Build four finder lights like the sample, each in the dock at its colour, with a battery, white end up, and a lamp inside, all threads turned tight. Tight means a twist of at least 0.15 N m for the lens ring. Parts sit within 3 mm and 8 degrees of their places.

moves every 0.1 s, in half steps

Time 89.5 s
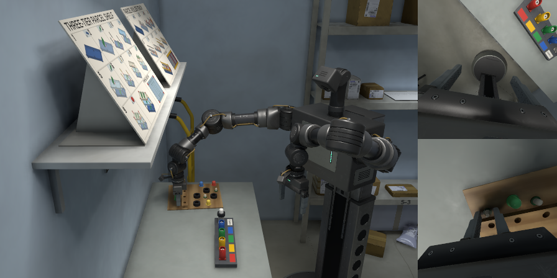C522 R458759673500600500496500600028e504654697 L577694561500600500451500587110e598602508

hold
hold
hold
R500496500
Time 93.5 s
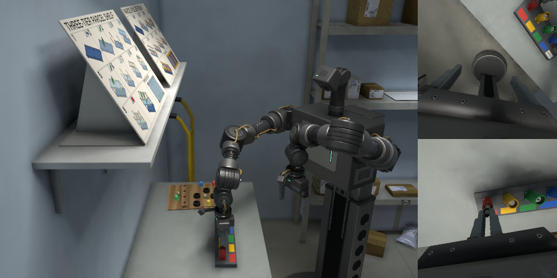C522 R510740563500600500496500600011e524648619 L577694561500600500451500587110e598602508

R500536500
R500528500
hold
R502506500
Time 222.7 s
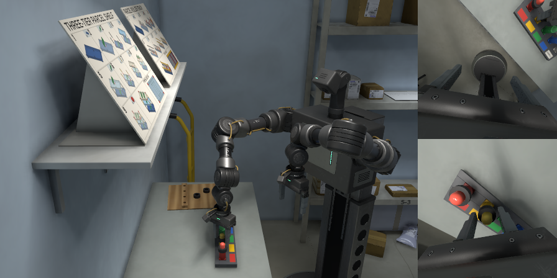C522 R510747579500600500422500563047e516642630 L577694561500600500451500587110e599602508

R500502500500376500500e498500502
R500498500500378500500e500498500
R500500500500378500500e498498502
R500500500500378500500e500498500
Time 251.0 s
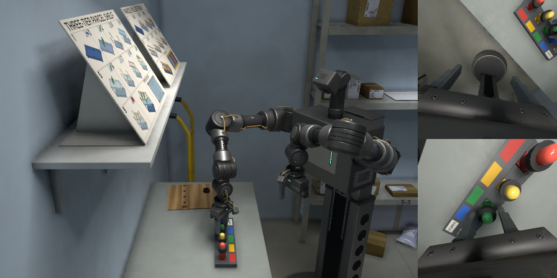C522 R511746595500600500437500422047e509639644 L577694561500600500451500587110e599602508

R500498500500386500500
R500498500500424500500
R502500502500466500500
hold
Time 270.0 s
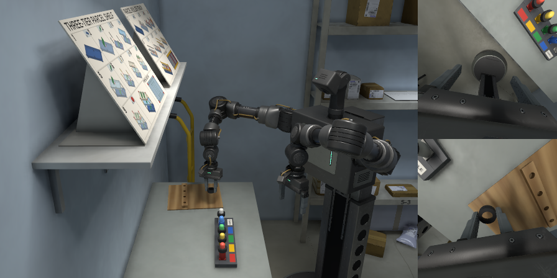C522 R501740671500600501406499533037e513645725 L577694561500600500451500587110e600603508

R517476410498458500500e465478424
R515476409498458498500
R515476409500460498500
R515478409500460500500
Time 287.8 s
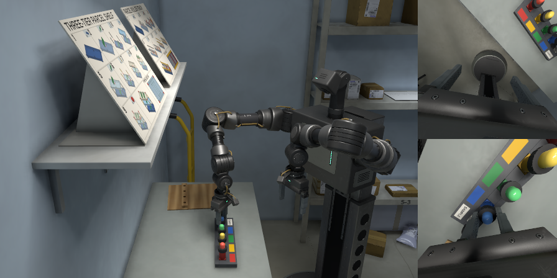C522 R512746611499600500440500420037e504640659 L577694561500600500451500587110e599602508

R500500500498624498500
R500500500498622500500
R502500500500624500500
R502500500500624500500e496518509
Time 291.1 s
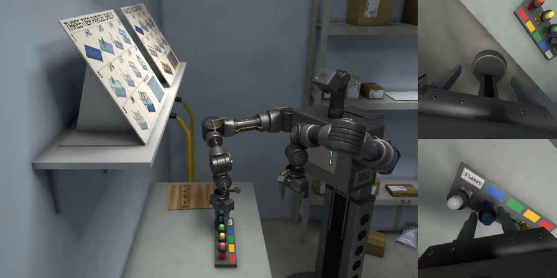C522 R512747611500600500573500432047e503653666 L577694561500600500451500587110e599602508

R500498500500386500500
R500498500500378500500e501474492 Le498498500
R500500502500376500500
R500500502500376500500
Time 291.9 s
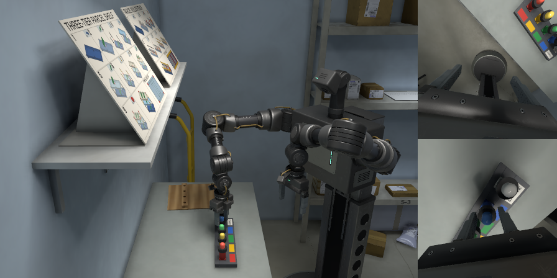C522 R512747611500600500571500570047e503645662 L577694561500600500451500587110e599602508

R500498500500376500500
R500498500500378500500
R502500500500380500500
R500500500500378500500e500490498
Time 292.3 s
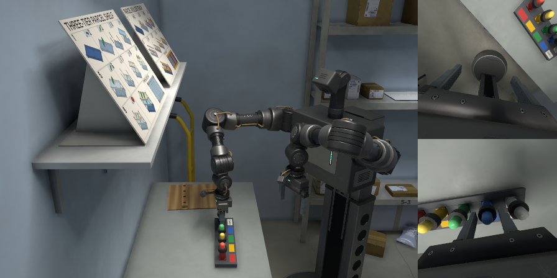C522 R512747611500600500495500600047e504641660 L577694561500600500451500587110e599602508

R500500500500378500500
R500500500500378500500
R500500500500376500500e500498500
R500498500500376500500
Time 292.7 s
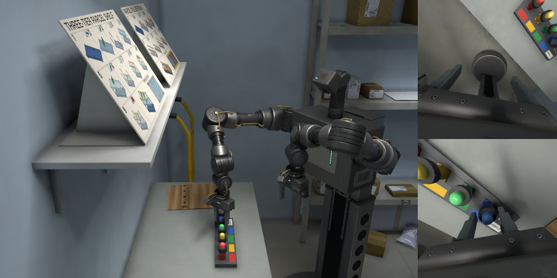C522 R512747611500600500417500556047e505639659 L577694561500600500451500587110e599602508

R500500500500378500500e499508504
R500498500500376500500
R500500500500378500500e500504502
R500498500500378500500e497500506
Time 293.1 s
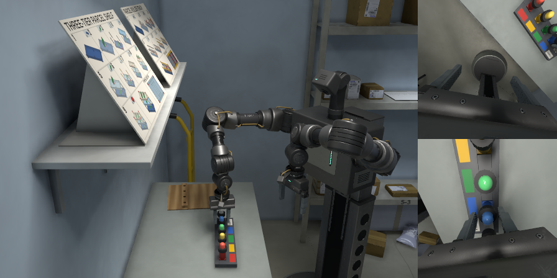C522 R512747611500600500401500486047e505639659 L577694561500600500451500587110e600603508

R500500500500378498500
R500500500500386500500e500504502
R500502500500424500500
R502500500500466500500
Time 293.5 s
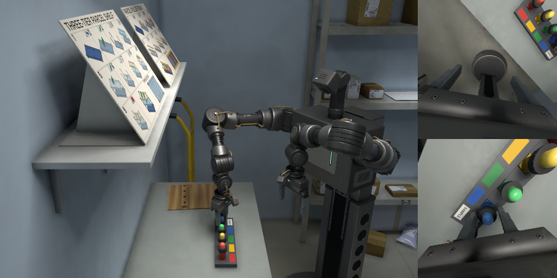C522 R512747611500600500440500420047e504640659 L577695561500600500451500587110e599603508

hold
R500500502500500500500
hold
hold
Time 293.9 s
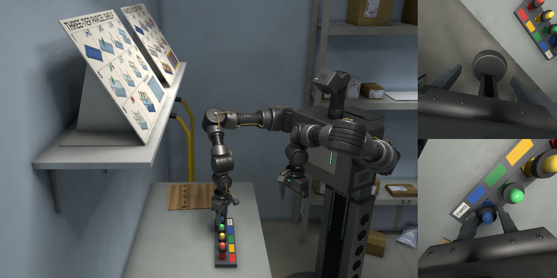C522 R512747611500600500446500416047e504640659 L577694561500600500451500587110e600603508

R500500500500500500485
hold
hold
hold
hold
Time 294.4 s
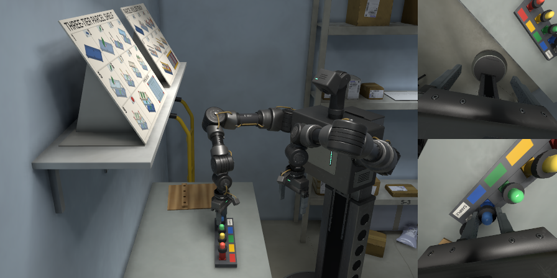C522 R512747611500600500446500416037e504640659 L577694561500600500451500587110e600603508

hold
R500500500500524500494
R500500500500570500500
R502500500500606500500
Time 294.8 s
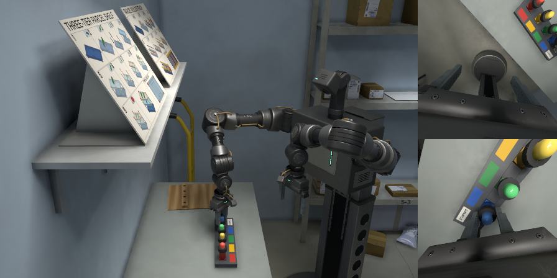C522 R512747611500600500424500435037e504641660 L577694561500600500451500587110e600603508

R502500500500620500500
R500500500500622500500
R500500500500622500500
R500500500500622500500
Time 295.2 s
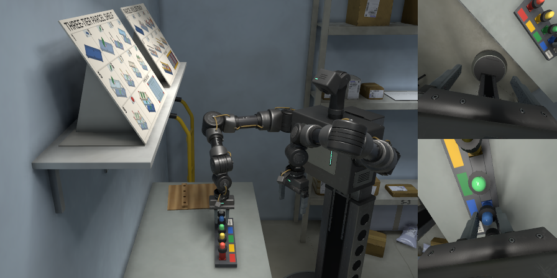C522 R512747611500600500401500512037e503646663 L577694561500600500451500587110e600603508

R502500500500624500500e498520510
R500500500500622500500
R500500500500622500500
R500500500500622500500
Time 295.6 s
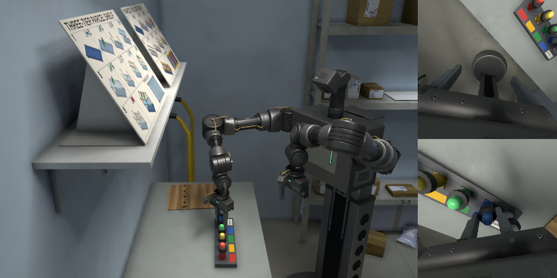C522 R512747611500600500442500581037e503650665 L577694561500600500451500587110e599602508

R500500500500622500500e499518506
R500500500500622500500
R502500500500624500500e500498500
R502500500500622500500
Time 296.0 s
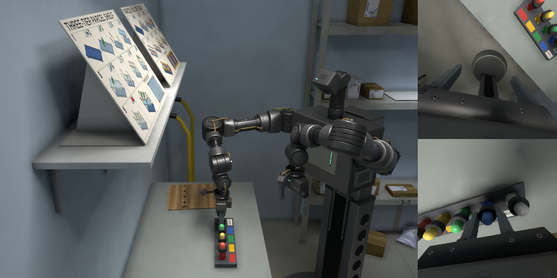C522 R512747611500600499521500598037e503653666 L577694561500600500451500587110e600602508

R500500500502622500500e501502496
R500502500502624500500e501498496
R500500500500622500500
R502500500500622500500e500500500
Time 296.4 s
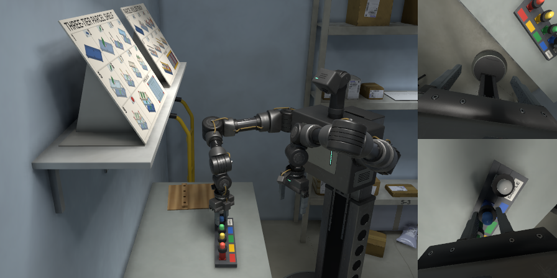C522 R512747611500600500581500559037e503653666 L577694561500600500451500587110e599602508

R502500500500624500500e500496500
R500500502500624498500
R500500502500626498500e500506500
R500500500500626500504e500496498
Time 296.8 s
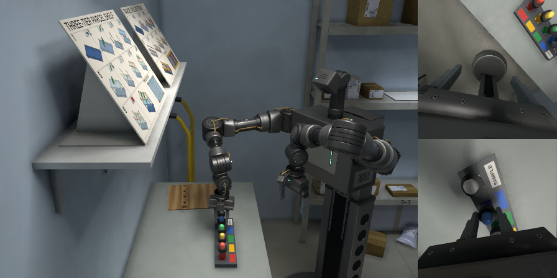C522 R512747611500600500595500470038e503654666 L577694561500600500451500587110e599602508

R502500500500624500500
R502500500500600500500e500502500
R500500500500556500500
hold
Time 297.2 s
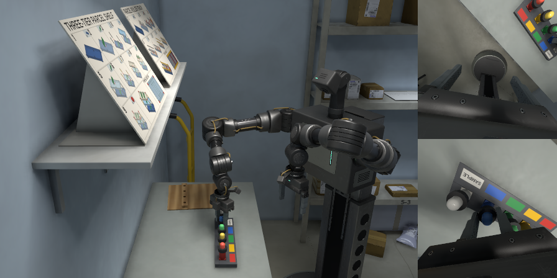C522 R512747611500600500566500425037e503653666 L577694561500600500451500587110e599602508

R500500500
hold
R500500500500502500504
hold
hold
R500500500500502500514
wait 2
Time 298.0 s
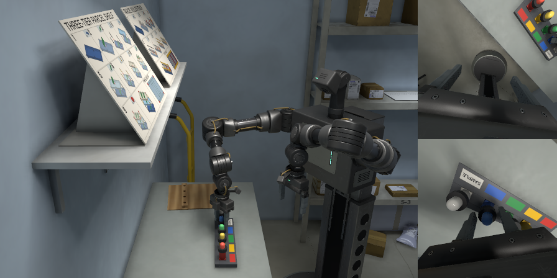C522 R512747611500600500565500424051e503654666 L577694561500600500451500587110e599602508

R500500500500500500500
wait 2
R502484500
R502468500500498500500
R500448500500486500500e498446502 Le500500502
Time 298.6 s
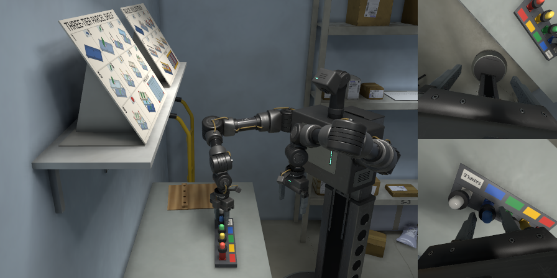C522 R512744611500600500566500424051e503652666 L577694561500600500451500587110e599602508

R500436500500474500500e500432500
R500428500500464500500e502422502
R504428503500460500500e506422503
R509430508500460500500e507426507
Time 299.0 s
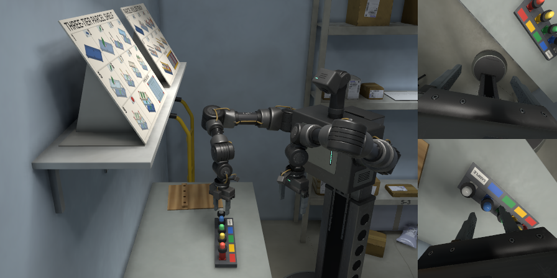C522 R512733611499600500578500438051e503637666 L577694561500600500451500587110e599602508

R518434513500460498500e508436514
R529440522500458498500
R539452532500458500500
R546466537500458500500
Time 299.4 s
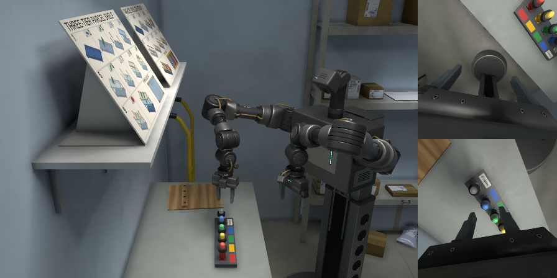C522 R517720615500600499594500465051e504627670 L577694561500600500451500587110e599602508

R550476540500460500500
R544484537502466500500
R533488528502474500500
R519492516
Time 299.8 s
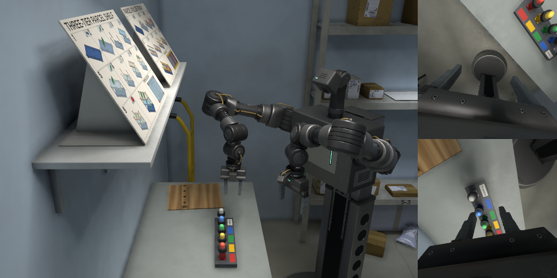C522 R525716622499600500599501489051e505623675 L577694561500600500451500587110e599602508

R507498505500496498500
hold
hold
hold
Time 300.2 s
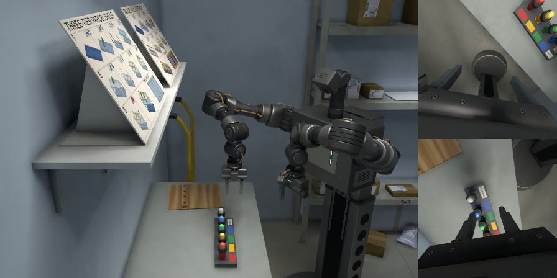C522 R526715623500600500600500490051e505623675 L577694561500600500451500587110e599602508

R495504495500486500500
R490508490500470500500
R484510487500460500500
R482510485500458500500e500502490
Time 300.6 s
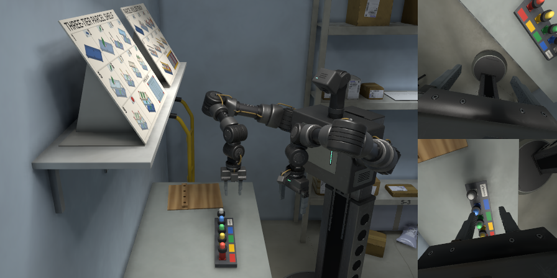C522 R525716622500600500600500503051e505624674 L577694561500600500451500587110e599602508

R482510485500458500500e503498486
R484512487500458500500
R484510487500458500500
R482512487500456502500
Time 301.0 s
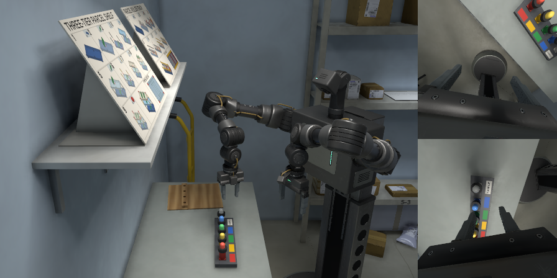C522 R521719619501600500594499535051e505625672 L577694561500600500451500587110e599602508

R482512487500456502500
R484512487500458500500
R484512485500458500500
R482512485500456500500
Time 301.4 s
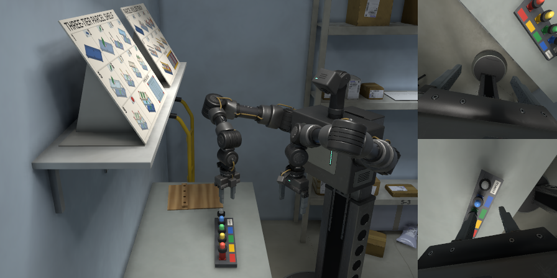C522 R518721616500600500579500561051e505627670 L577694561500600500451500587110e599602508

R484512487500458500500
R484512487500458500500
R484516487500458500500e501502486
R484516487500456500500e501502486
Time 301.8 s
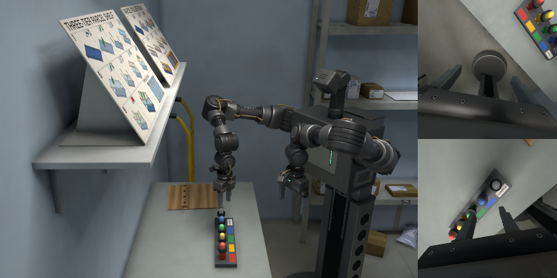C522 R515724614500600500561500579051e505628667 L577694561500600500451500587110e599602508

R486518489498456500500e500506490
R489520492498456500500e499510492
R491522494500458502500e500508490
R493522495500458502500e500510490
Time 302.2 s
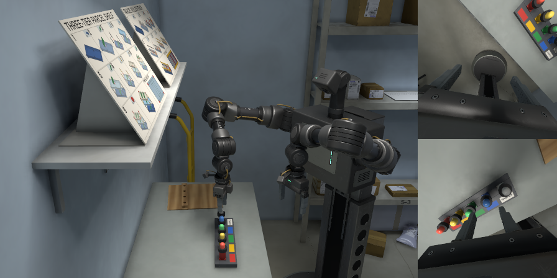C522 R512728611501600500532500595051e505629665 L577694561500600500451500587110e599602508

R497522495500458500500e500508490
R500524498500458500500
R500522500500458500500
R500522502500464500500
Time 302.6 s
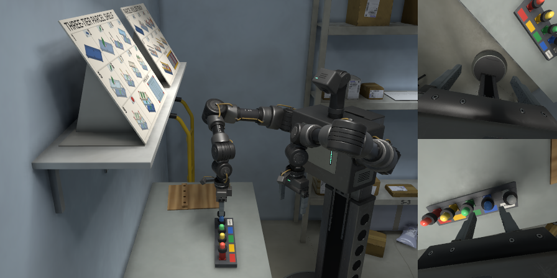C522 R512732611500600500507500600051e505631663 L577694561500600500451500587110e599602508

R500514500500478500500
R500506500500490500500
hold
hold
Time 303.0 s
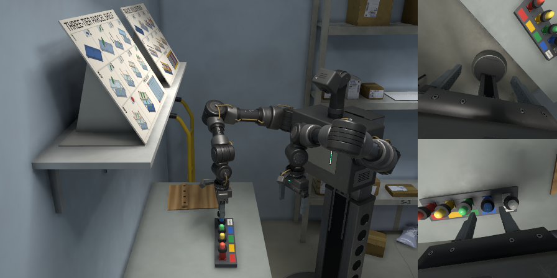C522 R511734611500600500493500600051e505632662 L577694561500600500451500587110e599602508

hold
R502512500
R502526502
R502546502
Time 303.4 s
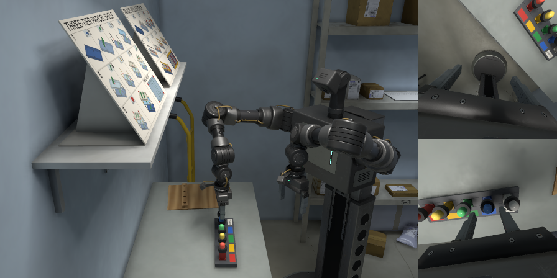C522 R512737611500600500493500600051e504634662 L577694561500600500451500587110e599602508

R500556500
R500552500
R500536500
R500518500
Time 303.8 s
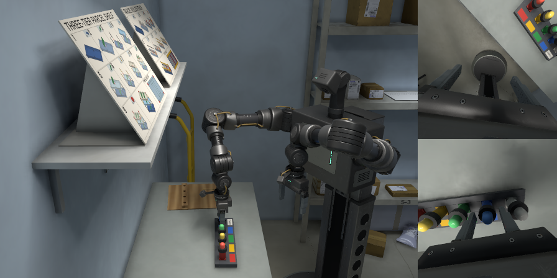C522 R512746611501600501493500600051e504641660 L577694561500600500451500587110e599602508

hold
hold
R502500500500500500480
hold
hold
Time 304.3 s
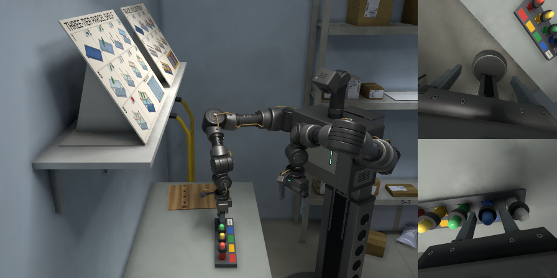C522 R512747611500600500493500600050e504642660 L577694561500600500451500587110e599602508

hold
hold
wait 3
R500498500500508500500
R500498500500546500500e500500502
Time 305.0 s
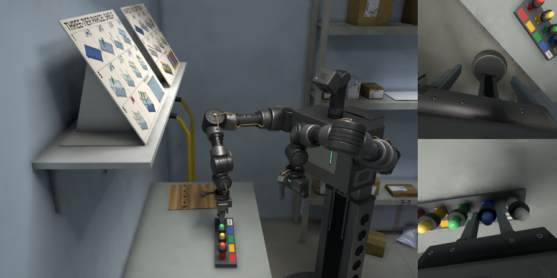C522 R512747611500600500496500600037e504642660 L577694561500600500451500587110e599602508

R500498500500590500500
R500500500500618500500
R500500500500624500500
R500500500500626502500e496522511
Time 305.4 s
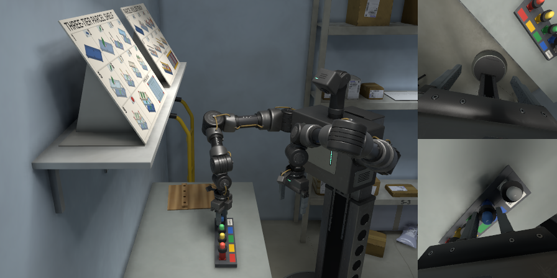C522 R512747611501600500558500581038e503645662 L577694561500600500451500587110e599602508

R500500502500626500500
R500500500500624500500
R500500500500624500500e499522508
R500502500500626500500
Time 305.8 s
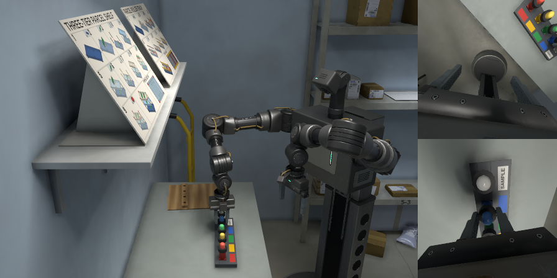C522 R512747611500600500600500501038e503650664 L577694561500600500451500587110e599602508

R500502500500620500504
R500500500500578500500
R500500500500534500500
hold
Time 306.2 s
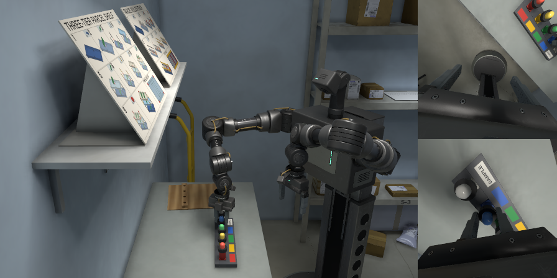C522 R512747611500600500591500458037e503653666 L577694561500600500451500587110e600602508

hold
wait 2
R500500500500502500514
hold
hold
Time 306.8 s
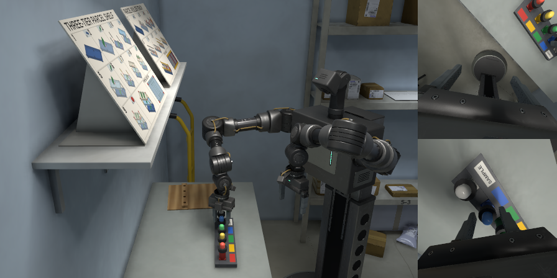C522 R511747611500600500591500457051e503653666 L577694561500600500451500587110e600602508

hold
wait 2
R502488500e500488500
R502472500e498476500
R500446500500494500500e500450502
